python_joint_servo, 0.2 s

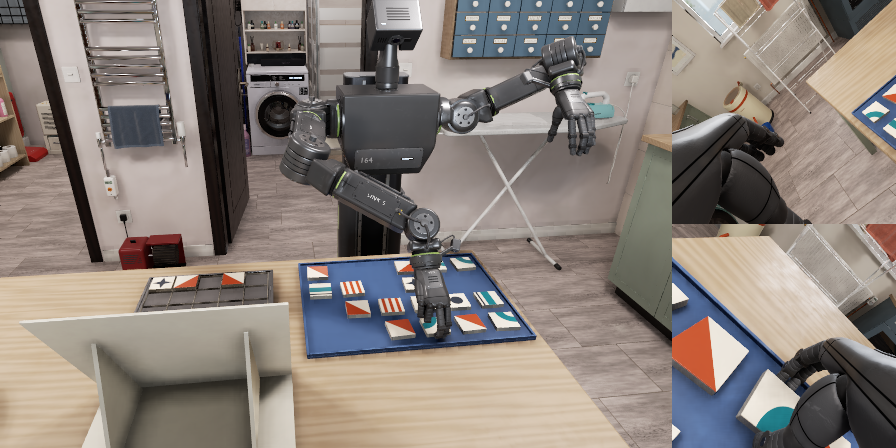R joints 89 12 -112 76 55 -55 81, 622 -3 879, 0 0 -100, 100 3 0, 46, tips 13 10 105, 20 68 105, 6 69 105, -8 33 53, -17 33 48. L joints 9 112 18 124 100 -70 41, 417 325 1187, 0 0 -100, -100 -1 0, 81, tips 13 10 103, 18 -89 104, 3 -90 105, -11 -90 102, -24 -88 86. Torso joints 717. Base. Camera 1355 -296 1475, -89 11 -44, 12 99 0
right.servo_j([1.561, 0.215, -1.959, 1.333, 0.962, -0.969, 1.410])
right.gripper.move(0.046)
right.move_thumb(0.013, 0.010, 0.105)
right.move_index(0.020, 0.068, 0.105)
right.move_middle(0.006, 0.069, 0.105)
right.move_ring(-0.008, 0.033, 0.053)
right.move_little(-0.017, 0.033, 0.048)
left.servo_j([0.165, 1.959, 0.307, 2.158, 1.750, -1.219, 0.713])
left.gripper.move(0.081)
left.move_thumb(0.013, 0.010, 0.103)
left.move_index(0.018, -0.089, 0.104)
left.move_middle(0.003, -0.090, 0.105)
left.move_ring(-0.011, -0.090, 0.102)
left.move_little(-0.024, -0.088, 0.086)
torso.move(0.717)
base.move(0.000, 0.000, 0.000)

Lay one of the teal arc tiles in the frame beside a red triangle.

right.servo_j([1.610, 0.274, -1.942, 1.411, 0.994, -0.974, 1.354])
right.gripper.move(0.031)
right.move_thumb(0.014, 0.021, 0.104)
right.move_index(0.019, 0.061, 0.104)
right.move_middle(0.005, 0.062, 0.104)
right.move_ring(-0.008, 0.033, 0.051)
right.move_little(-0.017, 0.033, 0.046)
left.servo_j([0.166, 1.959, 0.307, 2.159, 1.750, -1.221, 0.714])
